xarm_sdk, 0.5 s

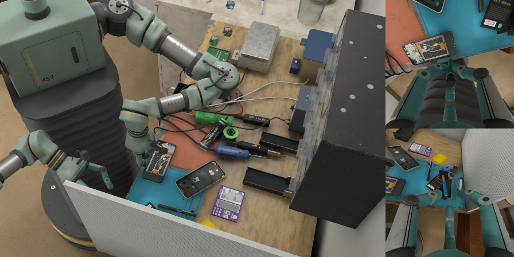R 411 -30 141, 71 50 -50, 49 -86 -15, 36, tips 0 -26 146, 23 13 147, -22 12 146. L 331 133 106, 0 0 -100, 84 -54 0, 6, tips 0 14 146, 9 -5 147, -8 -3 146. Base. Camera 1015 -79 1259, -50 29 -82, 48 87 1
right.set_servo_cartesian([411.0, -30.0, 141.2, -163.5, -58.4, 15.8])
right.set_gripper_position(212)
right.move_thumb(0.0, -25.9, 146.5)
right.move_index(22.8, 13.1, 146.8)
right.move_middle(-21.7, 12.5, 146.2)
left.set_servo_cartesian([331.0, 132.6, 105.7, -179.8, 0.0, 57.4])
left.set_gripper_position(36)
left.move_thumb(0.0, 14.1, 146.1)
left.move_index(9.3, -4.9, 146.7)
left.move_middle(-7.7, -3.2, 145.9)
base.move(0.0, 0.0, 0.0)

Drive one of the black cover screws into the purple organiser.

right.set_servo_cartesian([411.1, -30.0, 141.2, -163.5, -58.4, 15.8])
right.set_gripper_position(214)
right.move_thumb(0.0, -25.4, 146.1)
right.move_index(22.3, 13.2, 146.2)
right.move_middle(-21.9, 12.5, 146.2)
left.set_servo_cartesian([334.3, 133.1, 105.5, -179.8, 0.1, -13.8])
left.set_gripper_position(200)
left.move_thumb(1.0, -19.7, 121.2)
left.move_index(-20.5, 21.1, 115.8)
left.move_middle(18.0, 17.8, 122.0)
base.move(-0.1, 0.1, 0.0)
